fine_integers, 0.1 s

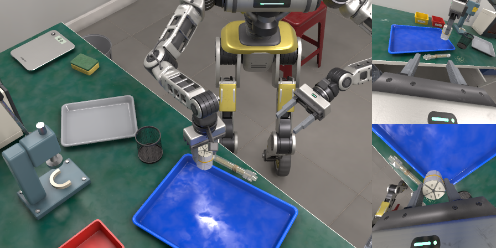R 549 -214 878, 1 0 -100, 48 -88 0, 49. L 443 41 905, 54 -77 -34, -82 -57 0, 66. Camera 1368 -216 1936, -66 -4 -75, -3 100 -3
54891,-21388,87804,30401,7830,75,4872,44349,4059,90452,19629,-10206,13761,6631

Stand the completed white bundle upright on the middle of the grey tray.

52072,-25847,89504,30462,7818,-25,4524,44346,4046,90495,19640,-10190,13764,6631
